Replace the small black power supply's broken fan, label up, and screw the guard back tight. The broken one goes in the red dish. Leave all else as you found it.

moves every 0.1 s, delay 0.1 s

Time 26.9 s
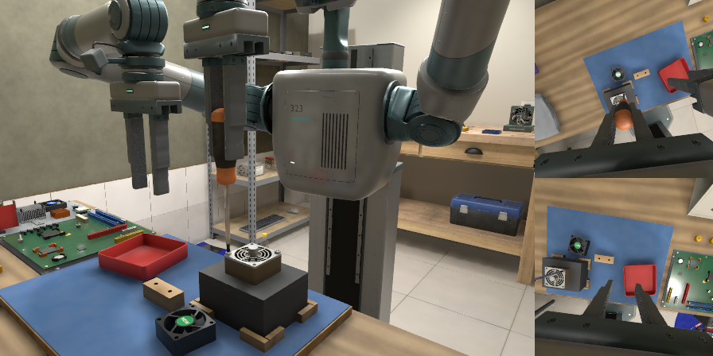C512 R454543407500600500423500564050e400481472 L489523379500600500422500562029e571437381

L500503501500428500500
L500503501500428500500e486476535
L500503501500443500500
L500503501499467500500
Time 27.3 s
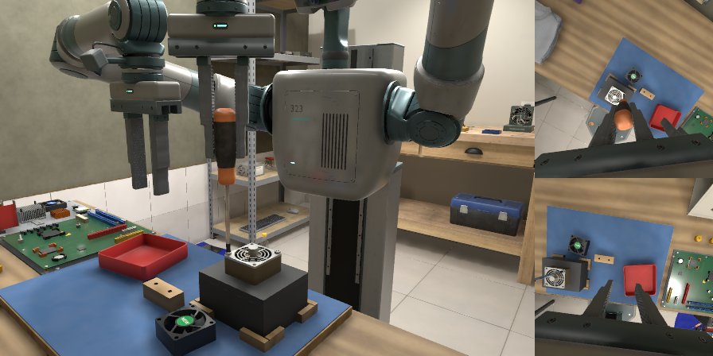C512 R454543407500600500423500564050e400481472 L488523379500600500402500479029e568428392

hold
L501503500500497501500
hold
hold
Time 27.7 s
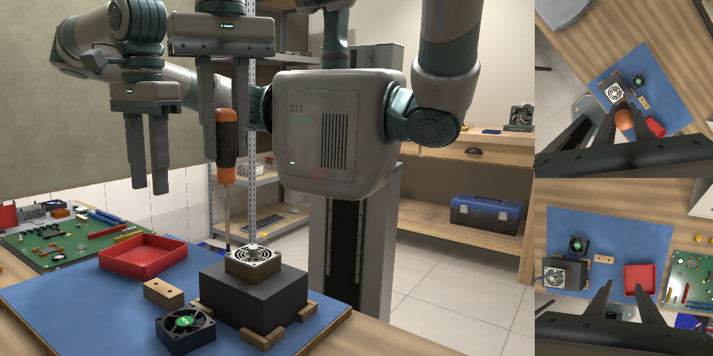C512 R453543407500600500423500564050e400481472 L488523379501600500408501461029e567427394

L500502500
L500498501
L500494501500504500500e503507489
L501494502500524500500e512526462
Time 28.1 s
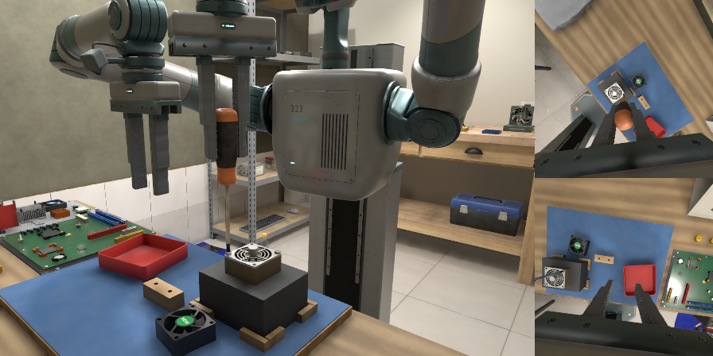C512 R453543407500600500423500564050e400481472 L488523379501600500408501461029e568427393

L501495501500547501500e515541445
L502498499500563501500e512543448
L502498498500568500500
L502498500500570500500e502530471
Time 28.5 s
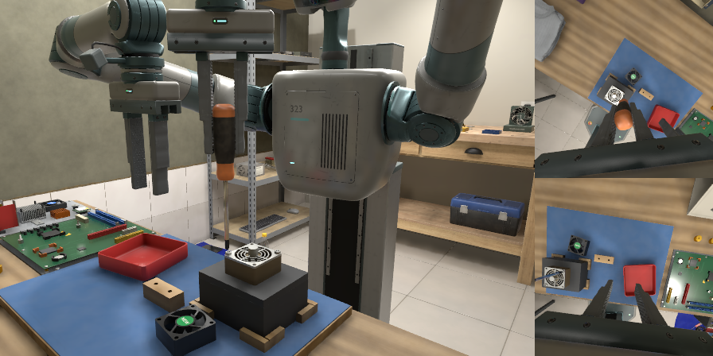C512 R453543406500600500423500564050e400481472 L488522379500600500402500518029e573440377

L501498502500571500500
L501499501500571500500e498527478
L501500500500571500500
L501500500500571500500e495525482
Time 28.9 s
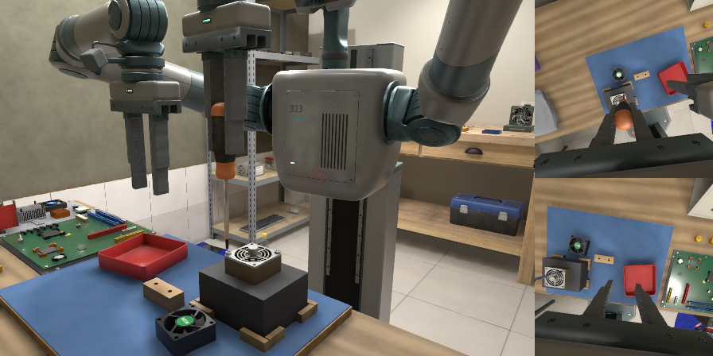C512 R453543407500600500423500564050e400481472 L489521379500600500452500588029e573450368

L501500501500572500500
L501499501500572500500e494524486
L501499501500571500500e494522488
L500499500499567500500e495515492
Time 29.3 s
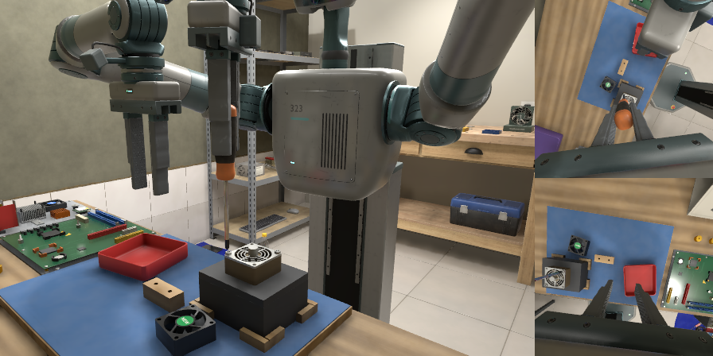C512 R453543407500600500423500564050e400481472 L489522379500600500539500592029e572458363

L500499501499564500500
L501499501499563500500e494518491
L501499501500566500500e494520491
L501500500500569500500
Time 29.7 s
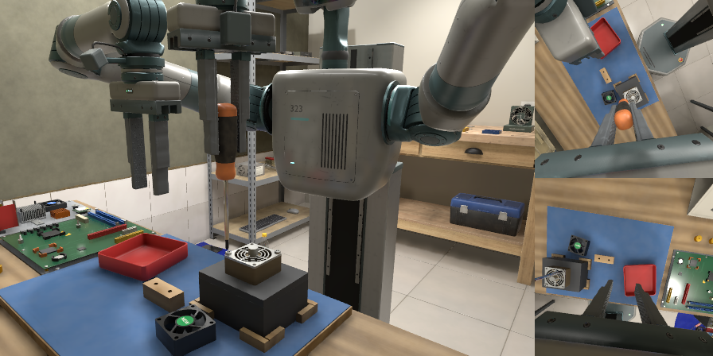C512 R453543407500600500423500564050e400481472 L488522379500600500594500535029e571464360

L500502501500571500500e492523490
L500503501500571500500
L500504501500571500500e492522492
L501504501500571500500e492522493
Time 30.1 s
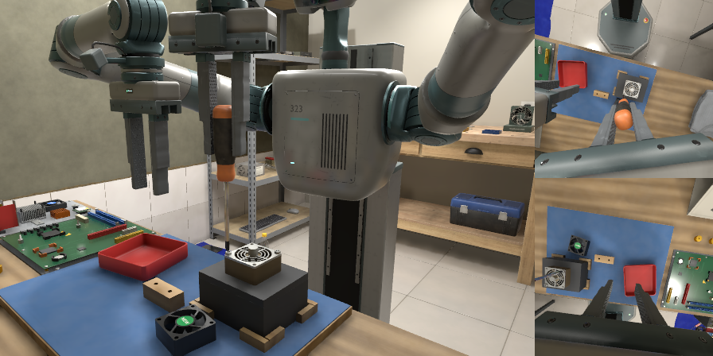C512 R453543407500600500423500564050e400481472 L488522378500600500586500450029e569472356

L501503502500572500500e492523493
Le493521494
L501502500500499500500
L500501500500458500500
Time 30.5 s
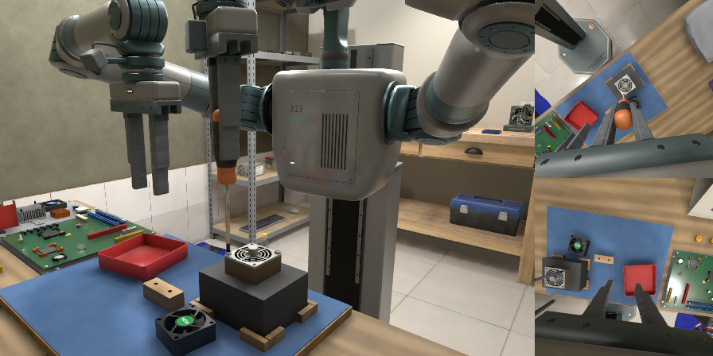C512 R453543407500600500423500564050e400481472 L488523379500600500532500405029e567478355

L501501500500436500500e505488503
L501501501500429500500
L501501501500427500500e506481506
L501501501500427500500
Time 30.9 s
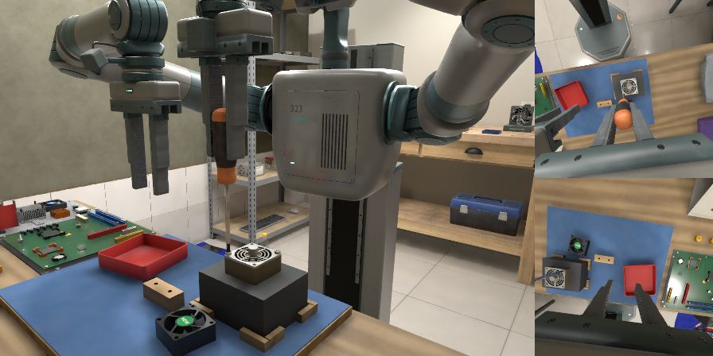C512 R454543407500600500423500564050e400481472 L488523378500600500588500453029e568473356

L501501501500427500500e505481508
L501501501500428500500
L500501501500428500500e504480509
L500501501500428500500
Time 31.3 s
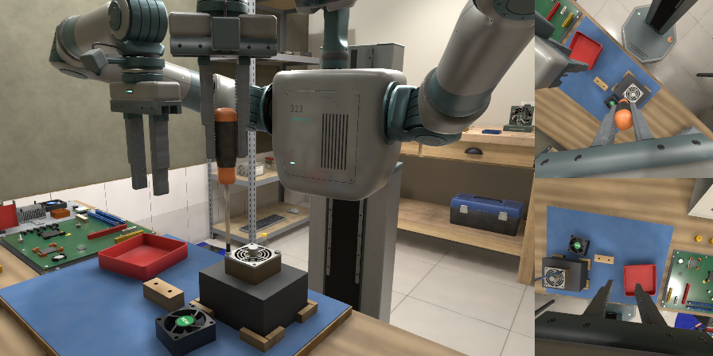C512 R454543407500600500423500564050e400481472 L489523378500600500592500539029e571465359

L500501501500427500500e504478511
L500501501500427501500
L500501501500427501500e503478513
L500501501499428500500
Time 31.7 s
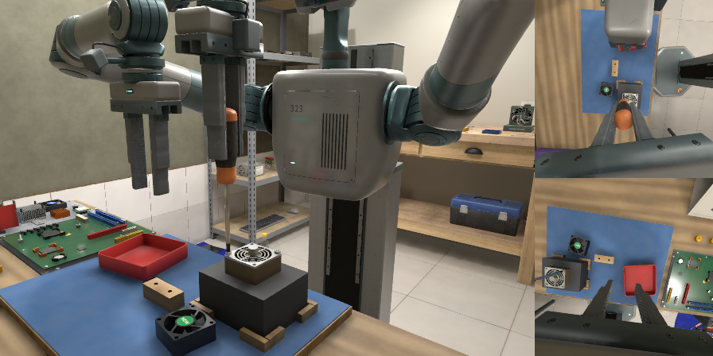C512 R454543407500600500423500564050e400481472 L489523379500600500526500596029e572457364

L500501501499428500500e501477515
L500501501500428501500
L500501501500428501500e500476518
L500501501500427501500
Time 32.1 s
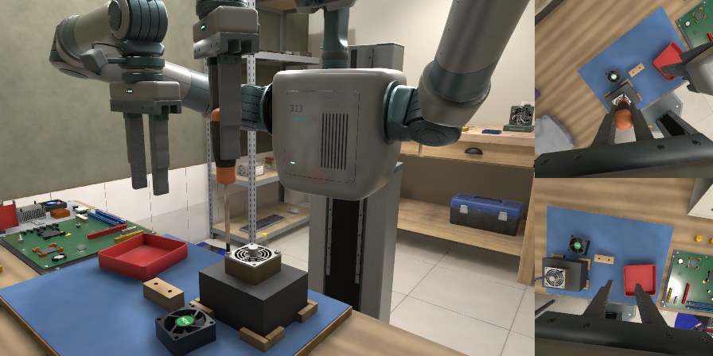C512 R453543407500600500423500564050e400481472 L489523379500600500441500581029e573449369

L500501501500427500500e497474523
L500501501500427500500
L500501501500428500500e494475526
L500501501499439500500
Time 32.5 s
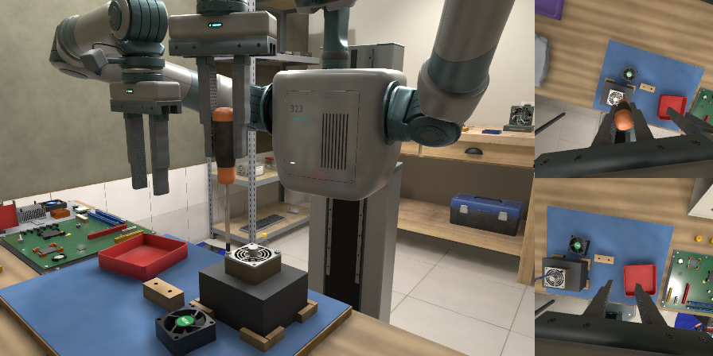C512 R453543407500600500423500564050e400481472 L488523379500600500400500504029e572439378

L500501501499462501500
hold
hold
hold
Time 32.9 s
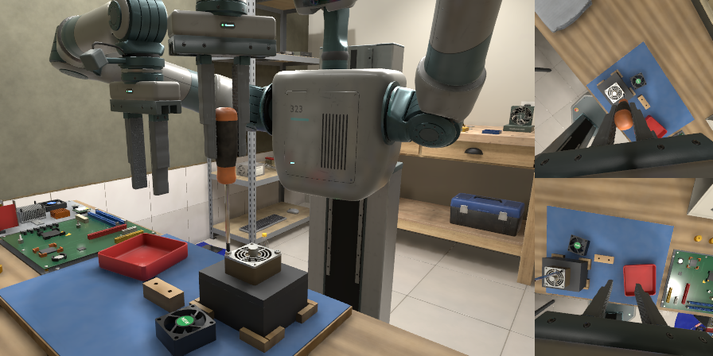C512 R453543407500600500423500564050e400481472 L488523379500600500408500461029e571435382

hold
L501497500
L501494500500504500500e501508490
L501493500500524500500e503519479
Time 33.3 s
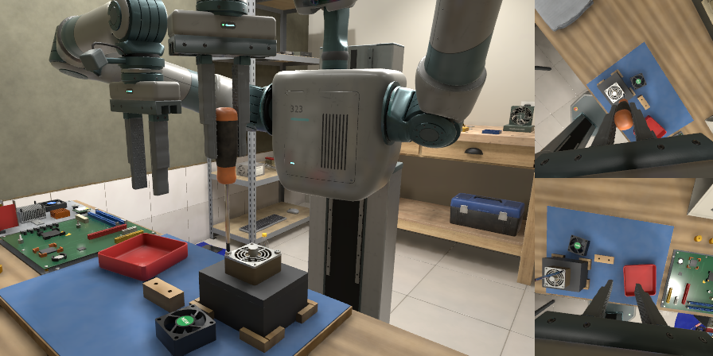C512 R453543407500600500423500564050e400481472 L488522379500600500407500462029e571436381

L501495500500546500500e503526473
L501498500500562500500e502528473
L501499501500569500500e500528476
L501499501500571500500
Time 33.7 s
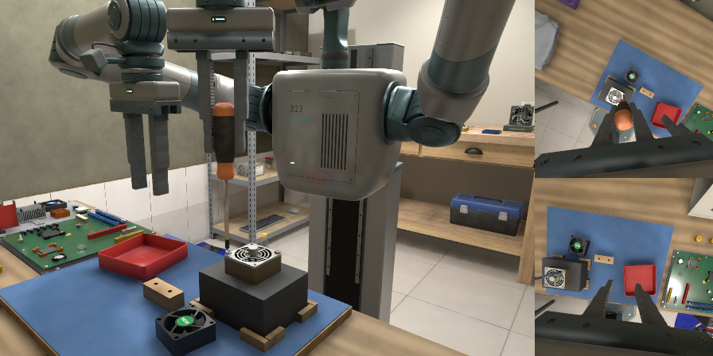C512 R453543407500600500423500564050e400481472 L488521379500600500404500528029e573445372

L501499501500571500500e498527479
L502499500500571500500
L501499501500571499500e495524484
L501499501500572499500
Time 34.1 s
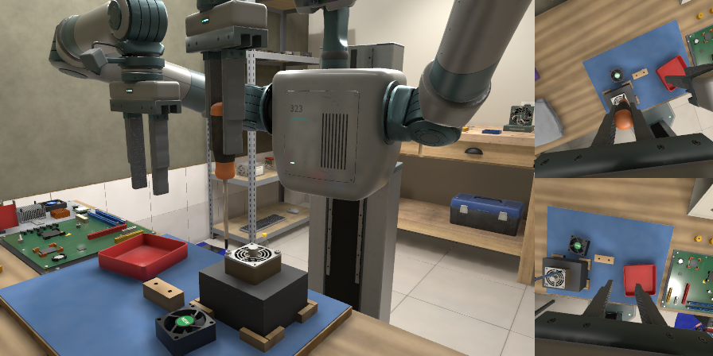C512 R453543407500600500423500564050e400481472 L489521379500600500462500592029e573454365

L501499501500571500500e494521488
L501499500500568500500e496516491
L501499500500564500500
L501499501500563500500e495518491
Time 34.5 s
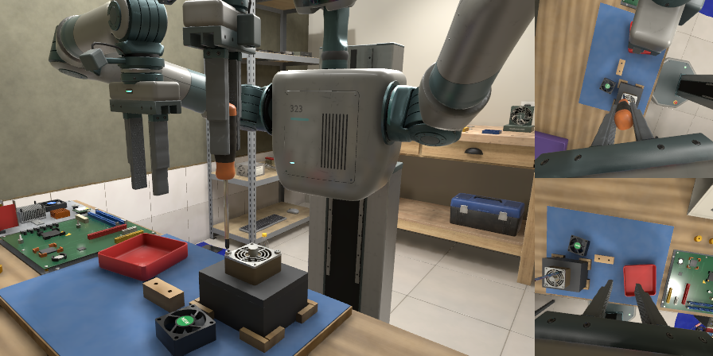C512 R453543407500600500423500564050e400481472 L489521379500600500545500589029e572461362

L500500501500566500500
L500500501500569500500e493520491
L501499500500571500500
L501500501500571500500e493521492
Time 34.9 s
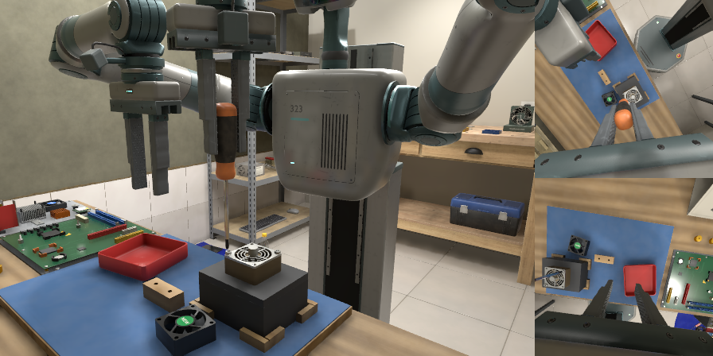C512 R453543407500600500423500564050e400481472 L488521378500600500597500525029e570468358

L501502501500571500500
L500503501500572500500e492523492
L500503501500572500500
L500503501500571500500e493520494
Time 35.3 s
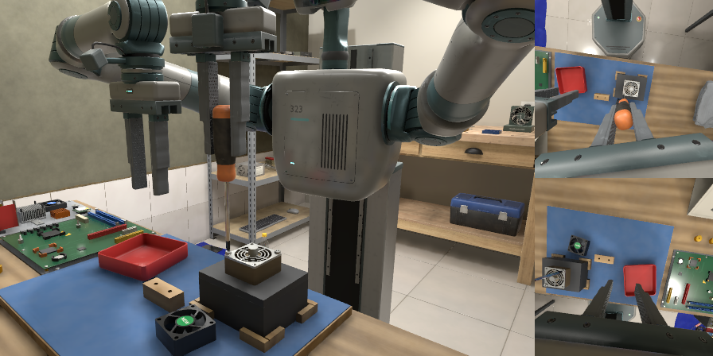C512 R453543407500600500423500564050e400481472 L488522378500600500580500440029e567476355

L501503501500570500500
L501502501500547501500e494520495
L501501501500502501500
L501501500500461500500
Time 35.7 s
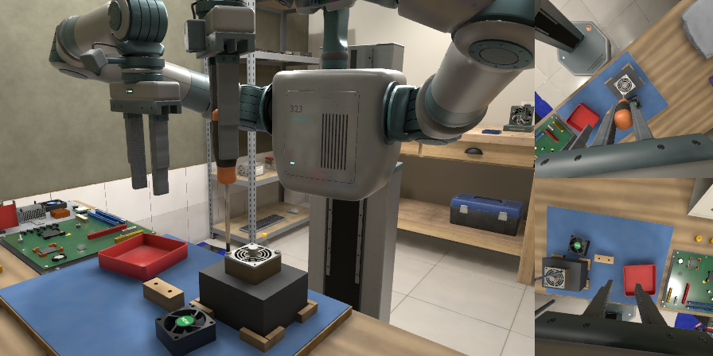C512 R453543407500600500423500564050e400481472 L488523379500600500535500406029e565481354

L501501500500439500500e503488503
L501501501500432500500
L501501501500429500500e506482505
L501501501500428500500
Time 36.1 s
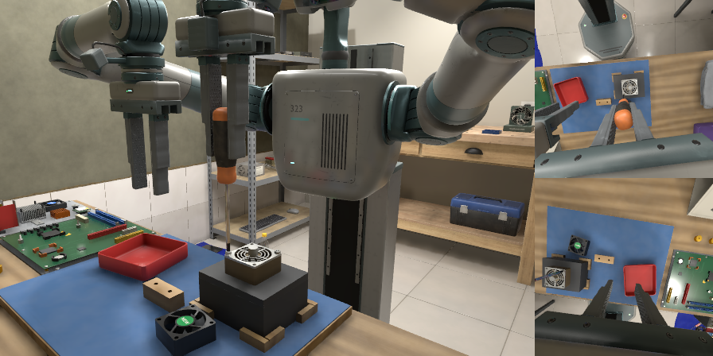C512 R454543407500600500423500564050e400481472 L488523379500600500591500459029e567476355

L501501501500427500500
L501501501500427500500e505483506
L500501501500427500500
L500501501500427500500e505480508
